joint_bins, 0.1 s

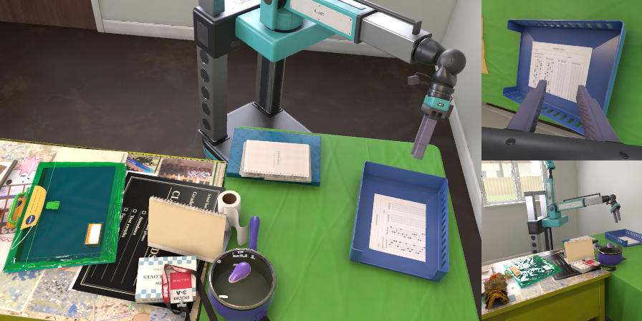R joints 2 97 180 -30 -81 144, 811 -157 178, 25 -51 -83, -49 67 -56, 48. Torso joints 557. Camera 1257 -1191 1174, -53 44 -72, 62 79 2

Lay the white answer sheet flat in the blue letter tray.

128 128 128 128 128 128 101 128
